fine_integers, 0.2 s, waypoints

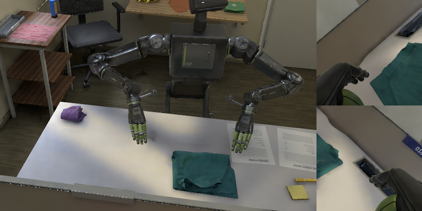R 478 -267 878, 22 11 -97, 95 21 24, 96, tips 15 -13 123, 21 105 124, 4 106 126, -13 107 121, -28 104 102. L 516 165 884, 22 -12 -97, -92 30 -24, 96, tips 15 12 123, 21 -105 124, 4 -106 125, -13 -107 122, -28 -104 102. Base. Camera 1788 -216 2027, -80 1 -60, -2 100 4
47811,-26677,87762,18821,23555,3417,9600,1490,-1260,12274,2120,10545,12432,365,10594,12555,-1283,10695,12135,-2794,10430,10223,51564,16543,88388,-17646,24415,-3404,9600,1486,1218,12301,2101,-10546,12430,402,-10648,12549,-1273,-10716,12167,-2775,-10422,10228,0,0,0

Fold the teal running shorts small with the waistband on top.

44962,-29636,87924,19310,23234,2972,9600,1491,-1302,12312,2111,10510,12466,372,10595,12539,-1278,10714,12129,-2783,10451,10244,48751,18031,88502,-17625,24528,-2986,9600,1492,1219,12310,2096,-10601,12433,409,-10625,12534,-1265,-10682,12144,-2794,-10391,10266,-16,0,0
